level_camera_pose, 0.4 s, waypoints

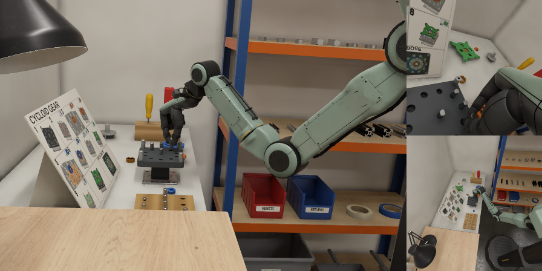R -79 366 1295, 0 100 0, -66 0 75, 0, tips 19 42 148, 22 68 150, 8 54 76, -13 51 68. Base. Camera 487, 2 26 97, 100 -7 0
R480591574500600500434500575000t500500500i500500500m500500500r500500500 B500500500

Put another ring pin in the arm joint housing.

R480592573500600500434500575000t502513496i502486495
